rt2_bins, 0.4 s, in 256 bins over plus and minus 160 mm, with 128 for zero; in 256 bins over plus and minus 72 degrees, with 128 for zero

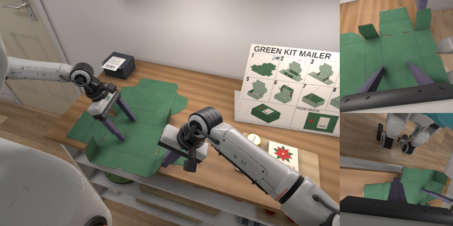R 353 -172 50, -2 39 -92, -5 92 39, 0. L 465 25 19, 2 -43 -90, -100 -4 0, 89. Base. Camera 57 -288 647, 63 21 -75, 31 -95 0

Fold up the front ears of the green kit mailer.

0 126 163 137 119 128 128 255 128 128 128 128 128 128 76 128 128 128
